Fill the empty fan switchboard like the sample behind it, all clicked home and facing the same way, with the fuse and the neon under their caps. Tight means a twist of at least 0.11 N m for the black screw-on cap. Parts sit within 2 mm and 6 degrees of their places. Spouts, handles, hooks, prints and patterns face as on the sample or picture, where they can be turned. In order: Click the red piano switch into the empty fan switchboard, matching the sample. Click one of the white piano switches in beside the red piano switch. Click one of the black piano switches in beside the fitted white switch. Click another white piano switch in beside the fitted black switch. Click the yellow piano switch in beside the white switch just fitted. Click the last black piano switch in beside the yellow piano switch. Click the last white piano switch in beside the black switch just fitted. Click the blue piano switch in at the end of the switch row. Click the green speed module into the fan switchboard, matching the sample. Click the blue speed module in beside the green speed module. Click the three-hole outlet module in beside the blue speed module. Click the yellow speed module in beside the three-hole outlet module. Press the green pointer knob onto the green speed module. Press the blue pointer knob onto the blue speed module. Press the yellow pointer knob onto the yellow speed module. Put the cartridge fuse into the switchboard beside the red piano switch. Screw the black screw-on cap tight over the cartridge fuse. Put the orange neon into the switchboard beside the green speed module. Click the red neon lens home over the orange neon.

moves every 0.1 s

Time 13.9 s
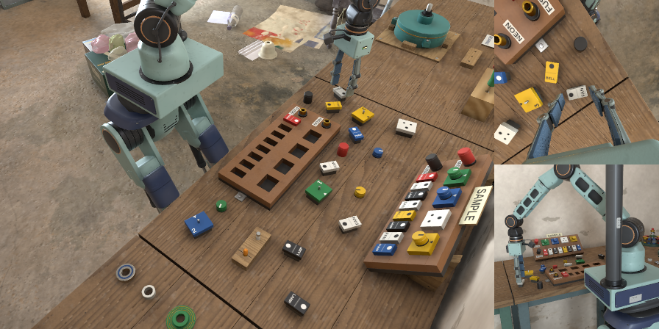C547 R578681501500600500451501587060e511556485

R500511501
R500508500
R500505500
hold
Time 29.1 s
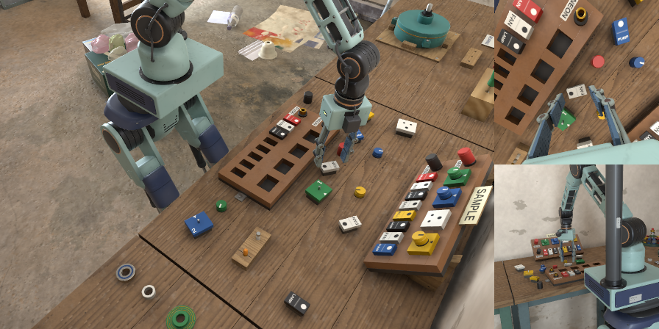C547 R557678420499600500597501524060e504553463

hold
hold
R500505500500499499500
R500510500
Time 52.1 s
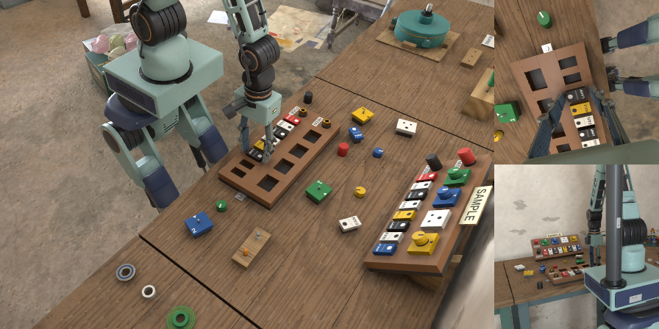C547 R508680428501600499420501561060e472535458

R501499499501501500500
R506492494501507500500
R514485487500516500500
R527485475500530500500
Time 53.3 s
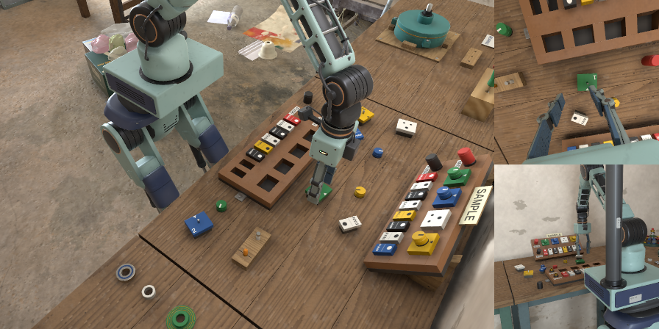C547 R548673389499600500563500578060e502557448

R542506461499547499500
R531511470499536499500
R520513481499523499500
R509508490499511499500
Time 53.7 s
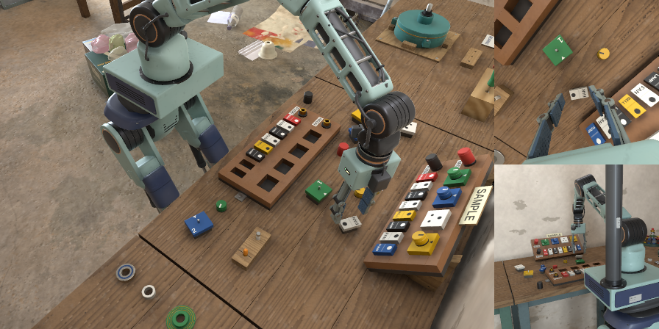C547 R562677377499600500594500534060e513574441

R503503496
R500500499499500499500
R500500500499500499500
hold
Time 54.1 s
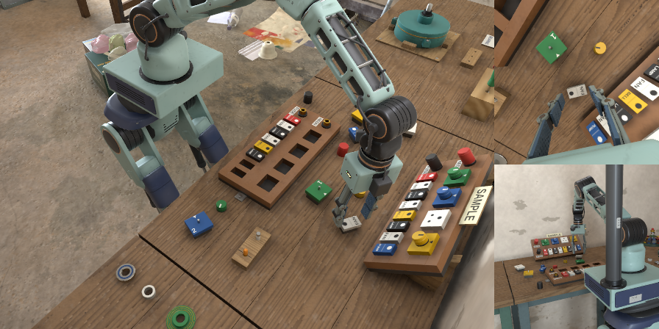C547 R562678376500600499595500531060e513574441

hold
R500504500
R501509501
R501512501
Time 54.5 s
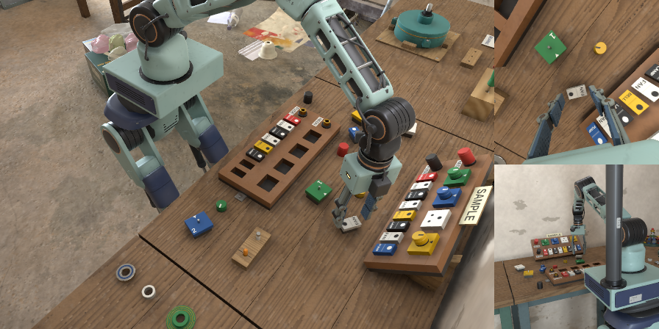C547 R562680376500600499595500531060e513575440

R501511500
R500508500
R500505500
hold
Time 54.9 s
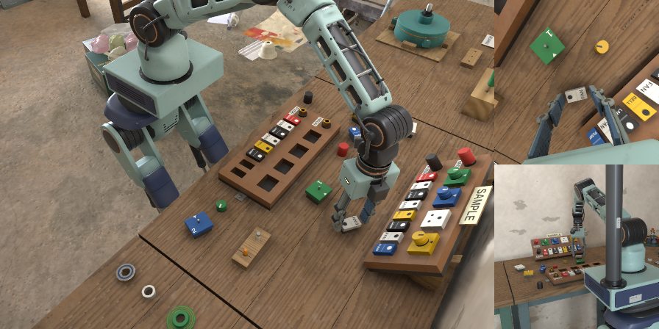C547 R563683376500600499595500531060e514577440

hold
R500500500500500500474
hold
hold
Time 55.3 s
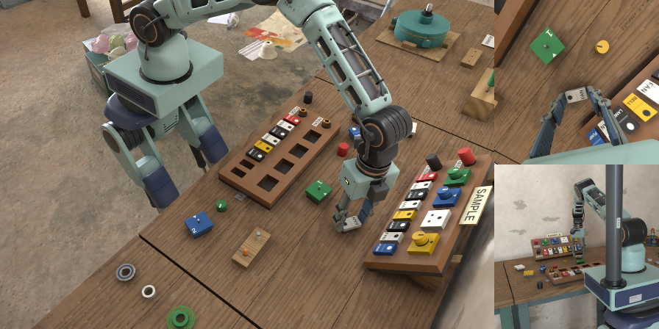C547 R563683376500600499595500531046e514577440

hold
hold
hold
hold
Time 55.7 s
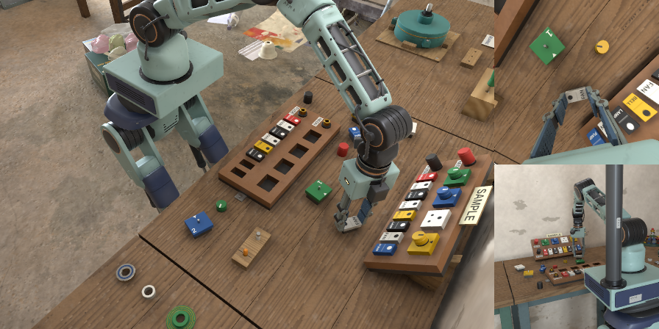C547 R563683376500600499595500531044e514577440

hold
R493491505500492500500
R484482512500483500500
R470475522500470500500
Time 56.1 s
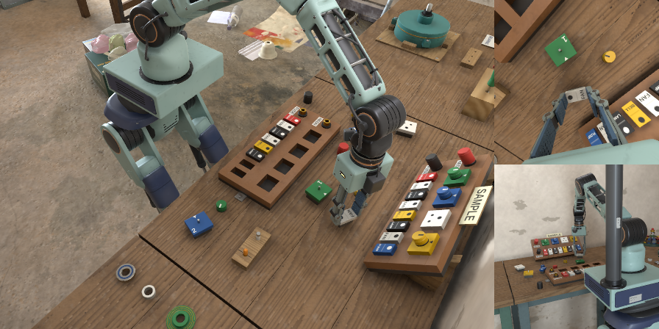C547 R558678379501600499588500548044e511571442

R458475530500458500500e469451519
R451478535501451501500
R450483536501449501500
R450490536500448501500
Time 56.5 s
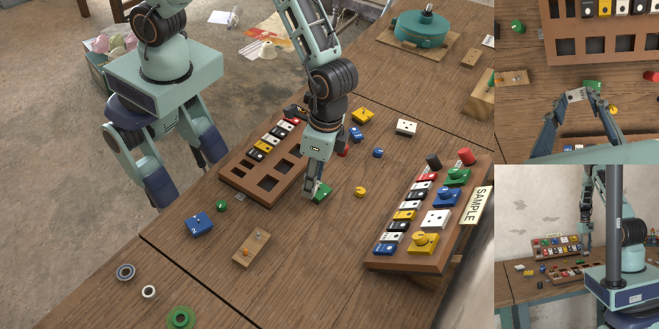C547 R538670394502600499534501594044e495550450

R449495537500447501500
R449499537501448502500
R450501536501449502500
R451503535501449501500
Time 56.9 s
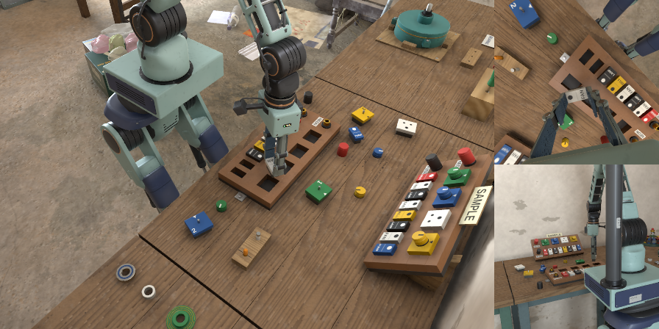C547 R516670411501600499457501590044e477538456

R454505533500452501500
R466507525501465501500
R478507516501477501500
R490504507501489501500
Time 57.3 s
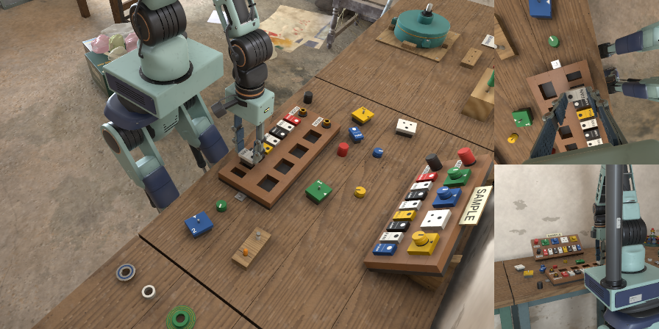C547 R503672420500600499421501561044e466533460

hold
R500500500500500500500
hold
hold
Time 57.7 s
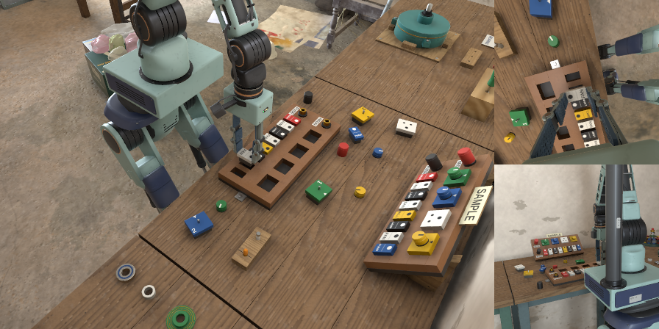C547 R502673420500600499421501561044e466533460

R501502500
R501505500500499500500
R500506500
R500506500
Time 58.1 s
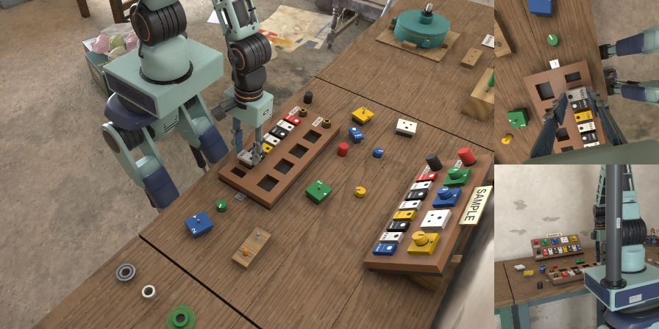C547 R503675420500600500420501560044e467534459

R500506500
R500506500
hold
hold
hold
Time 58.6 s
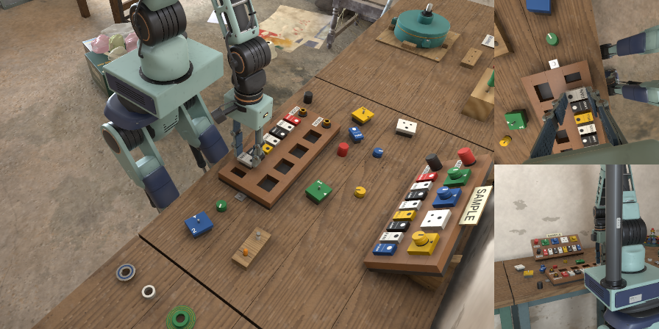C547 R503676420501600500420501560044e468535458

R500504500
R500508500
R500512500
R500515500
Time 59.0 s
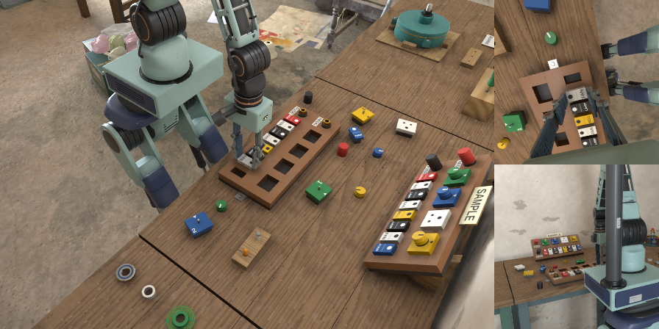C547 R503678420501600499420501560044e470535457

R500515500
R500517500
R500514500
R500513500
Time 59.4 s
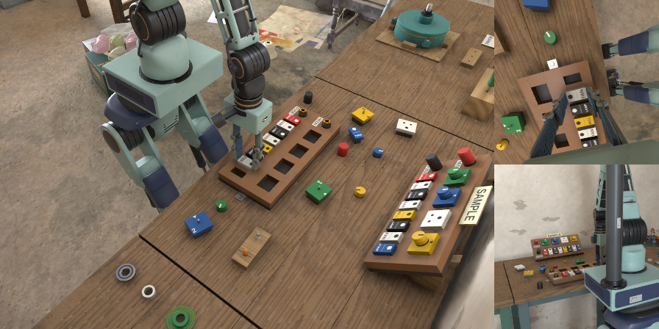C547 R503679420501600499420501560044e471536455

R500506500
R500499500
R500497500
hold
hold
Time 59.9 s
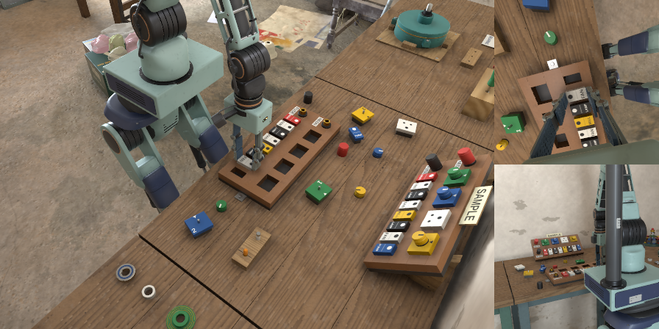C547 R503679420501600499420501560044e470536456

R500497500500500500515
hold
hold
hold
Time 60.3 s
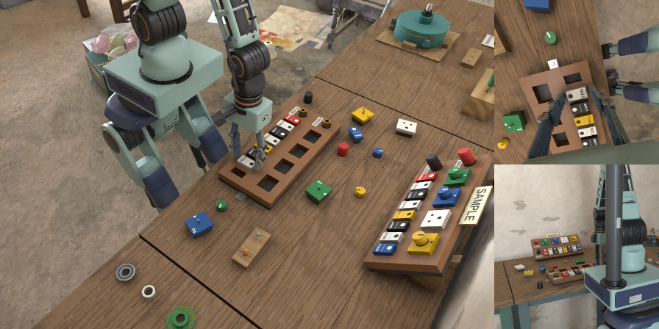C547 R503679420501600499420501560060e470535456

R501499500
R507493503500502500500
R516487507500504500500
R531488514500507501500
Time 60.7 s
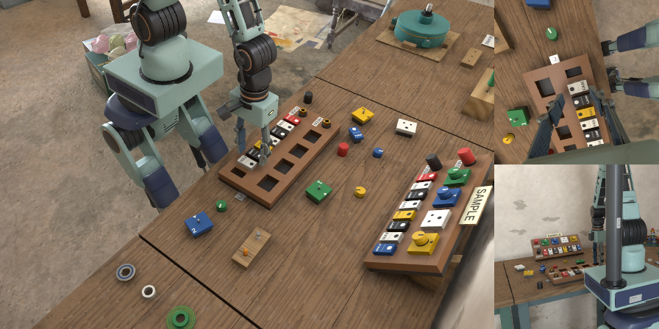C547 R508675422501600499423501564060e469535459

R544492519500510500500
R552498522500512500500
R555500523501514500500e530509507
R556500524501514500500
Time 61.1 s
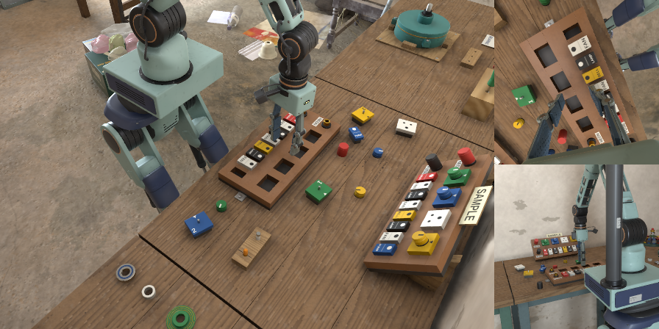C547 R530674432500600500436500577060e479537462

R556500524500513499500
R557500524500513499500
R556500524500513499500
R555500524500513499500
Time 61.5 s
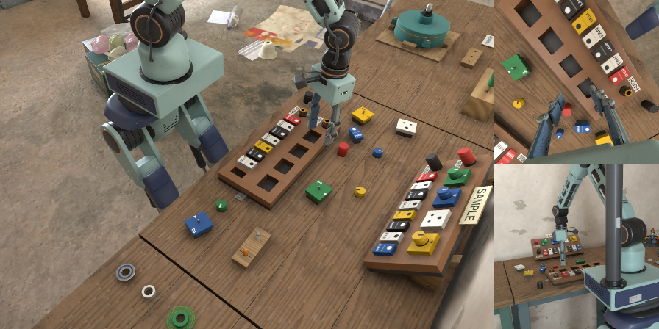C547 R555673442500600499452500588060e493543466

R556500524500514499500
R553503522500513499500
R548505520500511499500
R535509515500508499500
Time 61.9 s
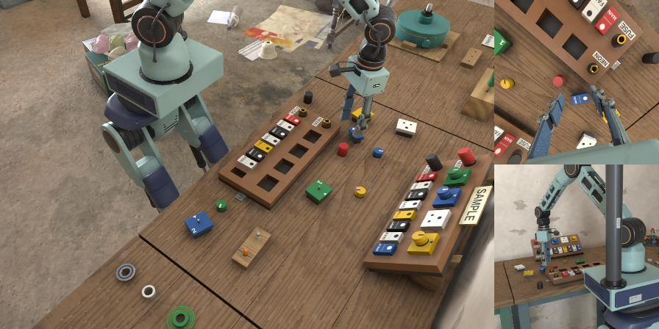C547 R577675451500600499469501595060e507553470

R522512510500505499500
R510509504500503499500
R503503501
hold
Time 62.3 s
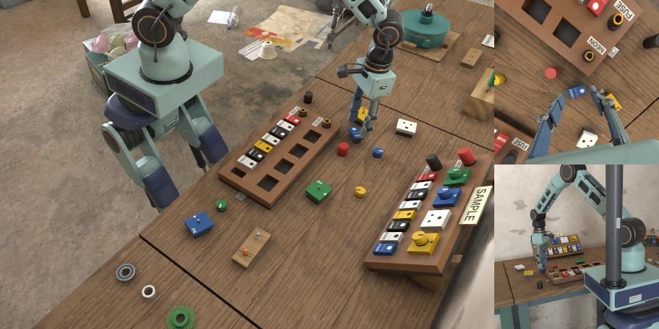C547 R581678453500600499473501596060e511558472

hold
R500505499
R500509499501499499500
R500512500
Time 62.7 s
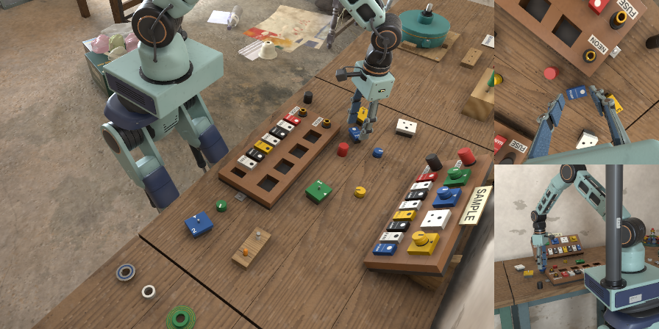C547 R581680453501600500472500596060e512558471

R500511500500499500500
R500508500
R500505500
hold
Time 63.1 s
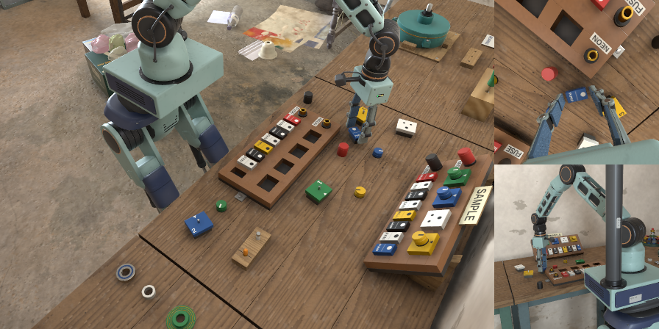C547 R581683453501600500471500596060e513560470

hold
R500500500500500500474
hold
hold
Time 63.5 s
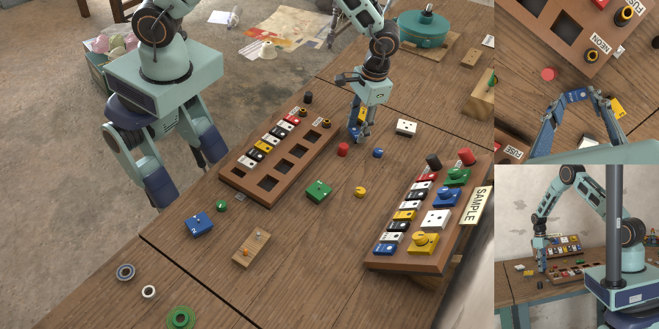C547 R581683453501600500471500596046e513560470

hold
hold
hold
hold
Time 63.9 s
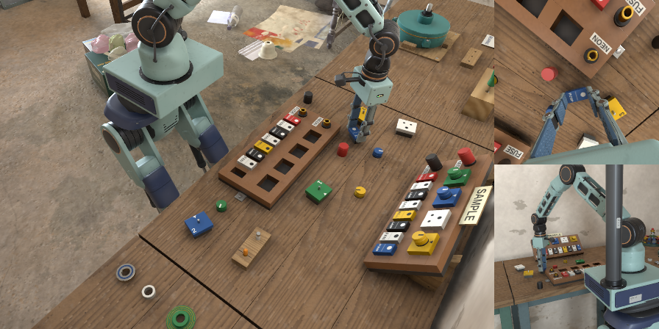C547 R581683453501600500471500596044e513560470

hold
R494487497500506500500
R486475493500513500500
R473468487500523500500e476474507
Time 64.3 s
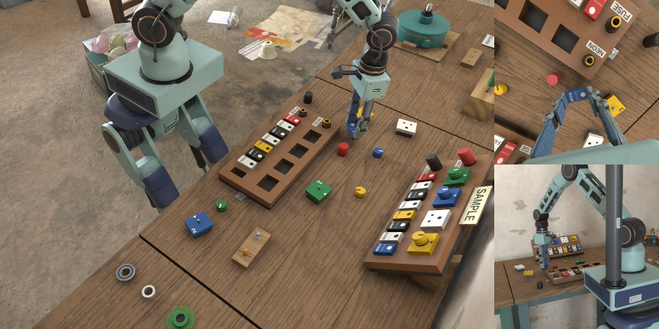C547 R577677451501600500484501599044e510556471

R461471481500533500500e471472508
R453481477500540501500
R448491475501544501500
R447497474501547501500
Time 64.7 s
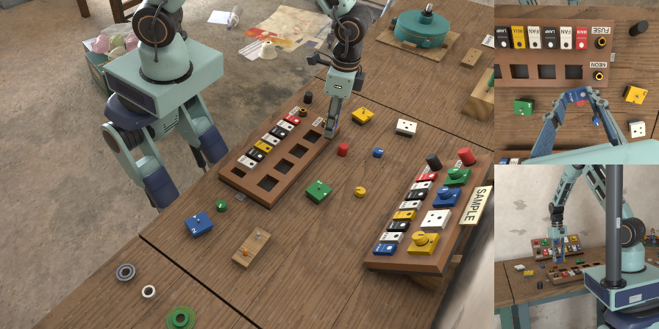C547 R556670441502600500544499590044e497545473

R447499474500546501500
R447500474500546501500
R446500474500547501500
R447500474500546501500
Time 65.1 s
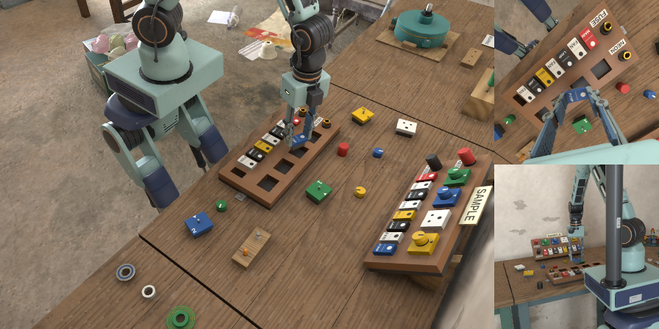C547 R532669430502600500592498539044e487539473

R447501474500546501500
R447501474500546501500
R447500474500546501500e490496498
R451501476500542501500
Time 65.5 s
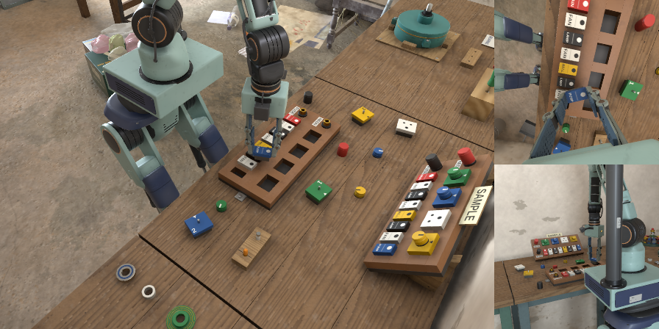C547 R509670419502600500596498472044e480536471

R456503479500538501500
R468506484500528501500
R481509490500517501500
R492507495
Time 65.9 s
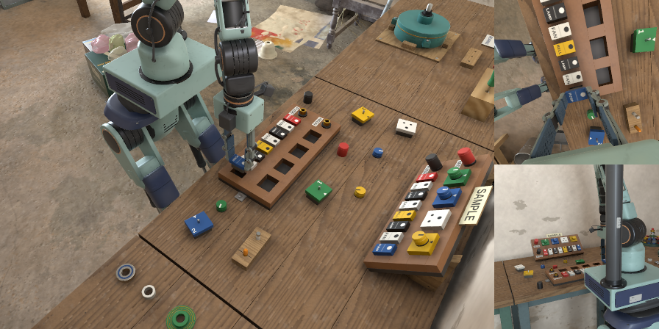C547 R497673413501600500580499440044e480536468

R498502499499502501500
hold
hold
R501504500501499500500
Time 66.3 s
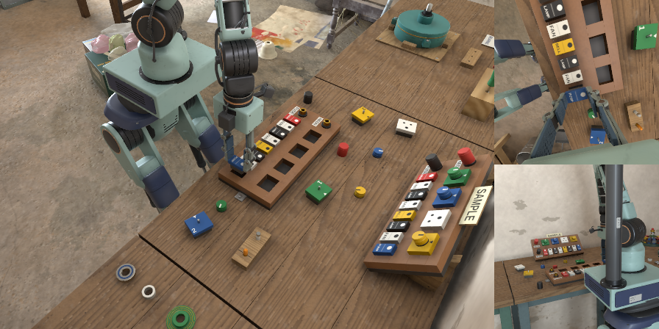C547 R497673413500600499579499439044e480536469

R501507501501498500500
R500509501
R500509500
R500510500
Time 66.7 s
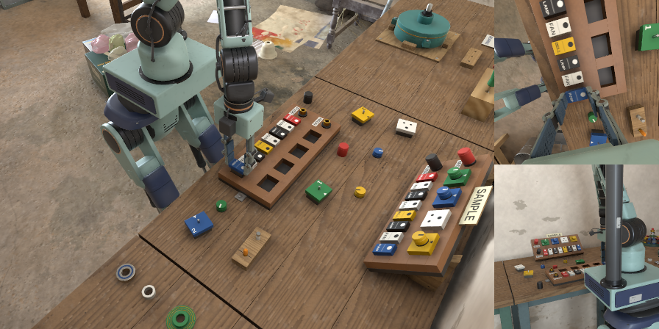C547 R497677413500600500580500440044e483538466

R500512500
R500514501
R500516501
R500515501500500500500
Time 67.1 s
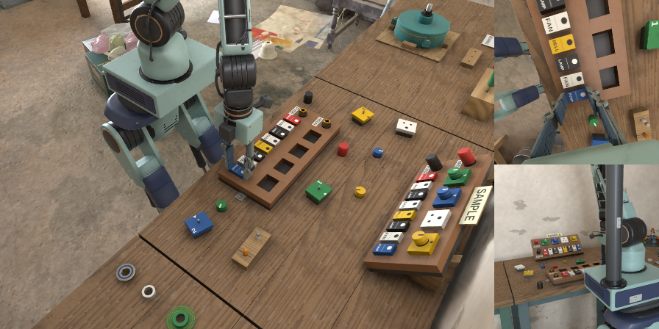C547 R497680413501600500580499440045e486540464

R500515501
hold
R500513501
R500506501
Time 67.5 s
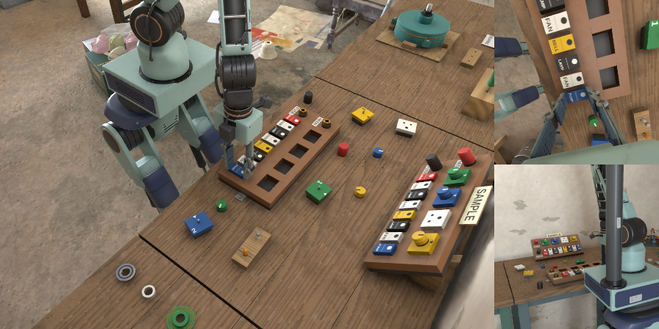C547 R497680413501600499580499440044e486540463

R500499501
R500498501
hold
hold
R500497500500500500515
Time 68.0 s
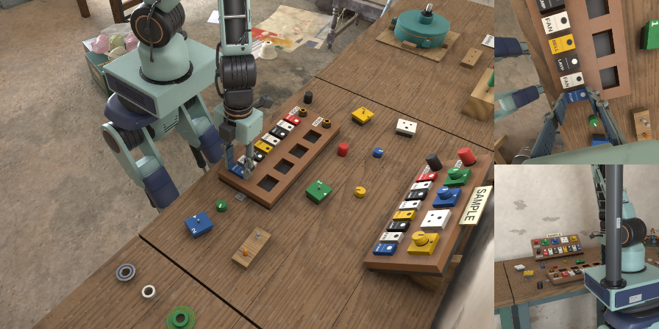C547 R497680413501600499580499440044e485539464

hold
R500498500
hold
hold
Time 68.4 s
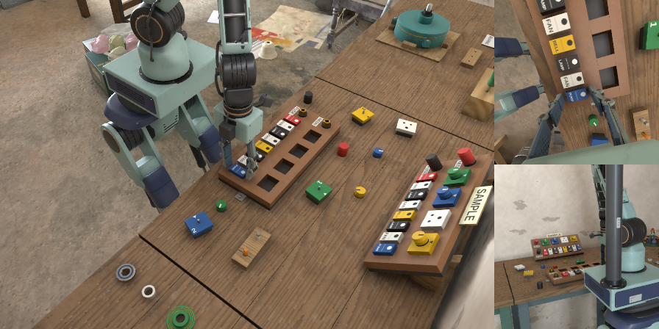C547 R497680413501600499580499440060e485539464

hold
R501498500
R503493500
R512489497500501500500
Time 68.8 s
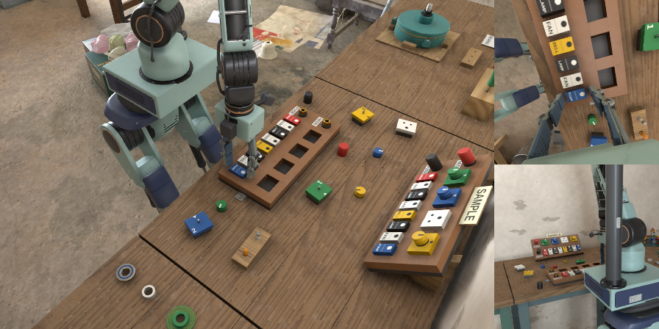C547 R498678413501600499580499440060e484539465

R525489493500502500500
R539492490500504501500
R551496487500505500500
R558499485500505500500
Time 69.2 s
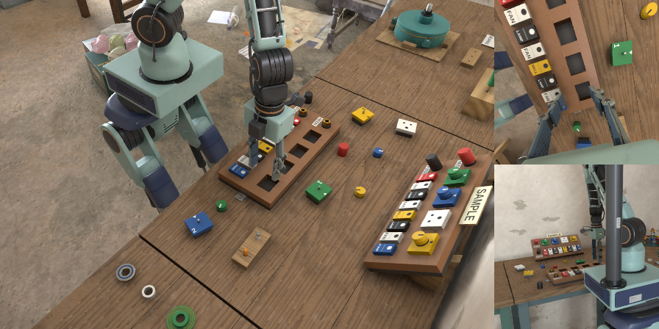C547 R517675408500600500576500435060e492542467

R559500485500505500500
R558501486500506499500
R555503486500506499500
R545505488500504499500e526525496
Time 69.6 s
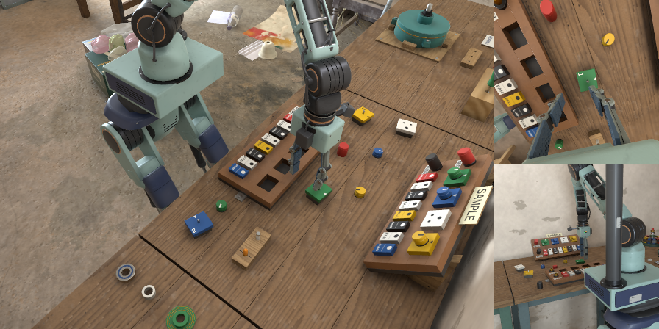C547 R541675402499600500571501429060e506553465

R531506492500503499500
R517504495
hold
R501500499
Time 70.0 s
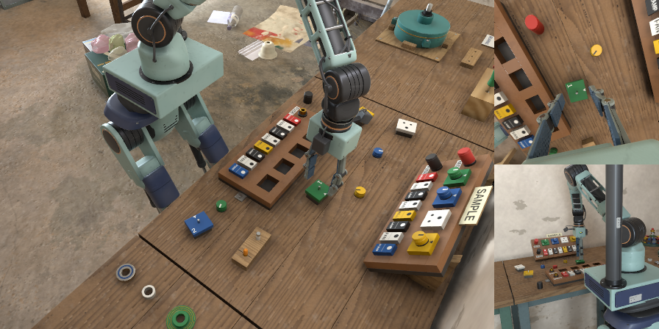C547 R547677400500600500569500428060e511559464

R500500500
hold
R500503500
R500508500
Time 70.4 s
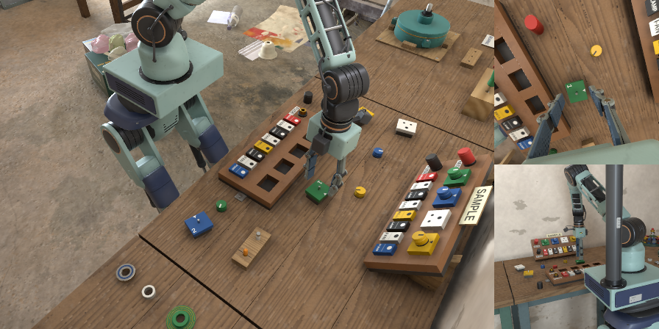C547 R547678400500600500569500428060e511559464

R499512499
R499514499499500499500
R500512500
R500508501500500500500
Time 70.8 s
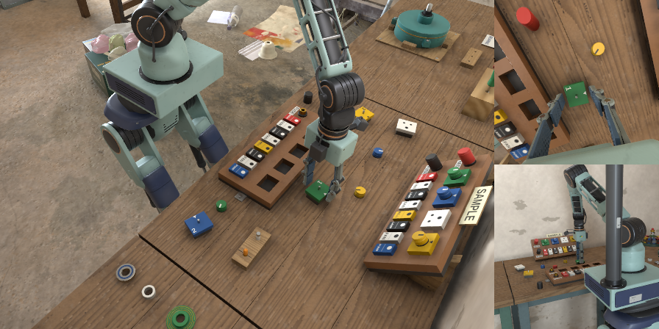C547 R547683400501600499569499428060e513561463

R500504500
hold
hold
R500500500500500500474
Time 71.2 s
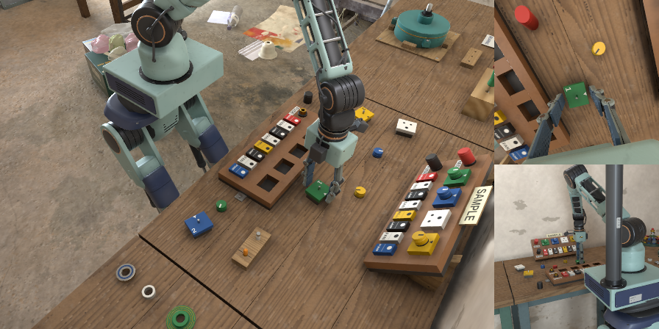C547 R547684400501600499569499428059e513562463

hold
hold
hold
hold
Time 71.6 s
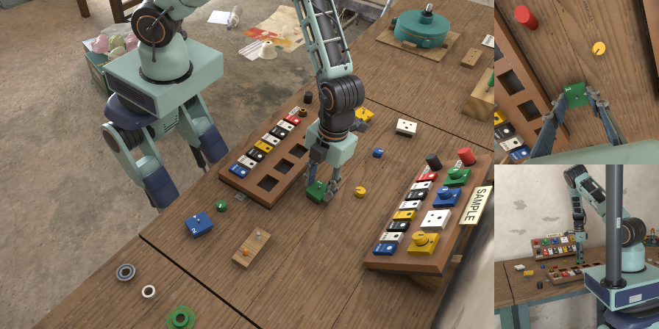C547 R547684400501600499569499428045e513562463

hold
hold
hold
R500490509500499500500
R501480520500498500500
